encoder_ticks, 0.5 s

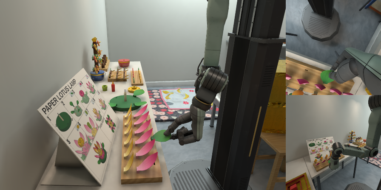R joints -64 -7 117 -22 -103 -101, 343 233 72, 81 -28 -52, -46 24 -85, 0, tips 19 46 149, 23 63 150, 8 52 82, -13 49 72. Torso joints 650. Base. Camera 572 877 517, -18 -91 -38, -98 20 0
1325,1963,3384,1800,874,901,0,19,46,149,23,63,150,8,52,82,-13,49,72,650,0,0,2048

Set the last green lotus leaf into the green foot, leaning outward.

1273,1948,3495,1776,785,987,0,20,51,147,22,59,148,8,53,81,-13,50,71,650,0,0,2048
